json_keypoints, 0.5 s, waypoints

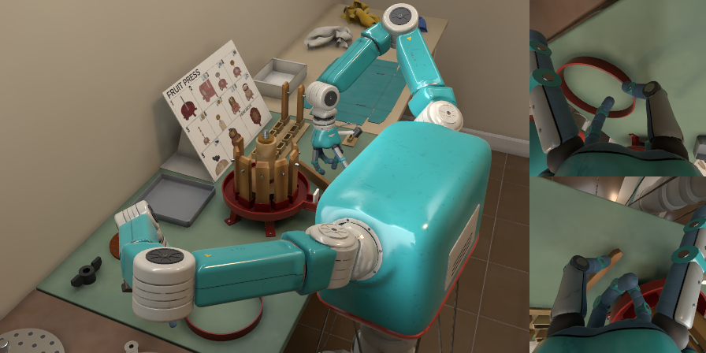R 318 -213 860, -19 7 -98, 35 94 0, 27, tips 0 -22 123, 98 0 107, 0 18 124, 18 0 89. L 368 352 833, -29 -18 -94, 79 52 -34, 20, tips 0 17 123, 96 0 108, 0 -16 123, -93 0 111. Base. Camera -257 950 1760, 45 -67 -59, -83 -56 0
{"right": {"points": [340.3, -221.8, 977.4, 309.6, -234.9, 859.8, 325.9, -191.2, 859.9], "thumb": [0.0, -21.9, 123.1], "index": [98.2, 0.0, 106.7], "middle": [0.0, 18.1, 123.5], "ring": [18.5, 0.0, 89.4]}, "left": {"points": [402.7, 373.7, 945.8, 384.1, 362.2, 826.2, 352.8, 341.6, 839.7], "thumb": [0.0, 16.9, 123.1], "index": [96.3, 0.0, 108.3], "middle": [0.0, -16.3, 123.0], "ring": [-93.0, 0.0, 111.4]}, "base": [0.0, 0.0, 0.000]}

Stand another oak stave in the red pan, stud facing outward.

{"right": {"points": [339.9, -222.1, 919.9, 309.3, -235.6, 802.3, 325.2, -191.6, 802.4], "thumb": [0.0, -21.8, 123.0], "index": [98.5, 0.0, 106.3], "middle": [0.0, 17.9, 123.5], "ring": [18.5, 0.0, 87.6]}, "left": {"points": [402.9, 373.8, 945.8, 384.2, 362.1, 826.2, 353.0, 341.6, 839.6], "thumb": [0.0, 16.5, 122.7], "index": [96.7, 0.0, 108.1], "middle": [0.0, -16.7, 123.1], "ring": [-96.6, 0.0, 107.9]}}
